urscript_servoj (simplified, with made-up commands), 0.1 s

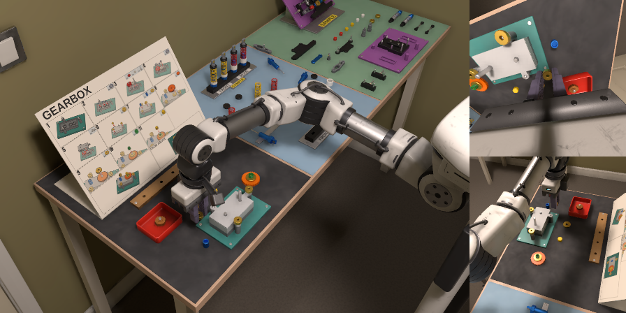R joints -6 96 -80 88 96 -101 -93, 593 429 63, 0 0 -100, -15 99 0, 17. Torso joints 514. Camera -7 815 952, 55 -45 -70, -64 -77 0
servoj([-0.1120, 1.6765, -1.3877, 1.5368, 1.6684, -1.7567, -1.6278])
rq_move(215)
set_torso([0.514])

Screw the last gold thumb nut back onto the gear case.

servoj([-0.0711, 1.7075, -1.3874, 1.5715, 1.7060, -1.7509, -2.0816])
rq_move(235)
